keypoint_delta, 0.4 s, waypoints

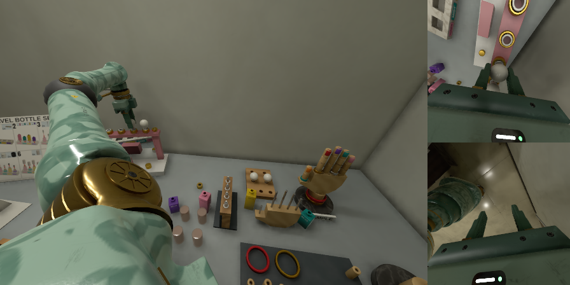R 416 421 -273, -1 100 0, 89 1 -46, 54. L -379 322 633, 3 100 -1, -13 1 99, 34. Base. Head 58 34. Camera 564, 0 56 83, 100 0 0

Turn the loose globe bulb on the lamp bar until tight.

R500500502500500498500499498 L499500501520499462481501537 B500500500 E499500
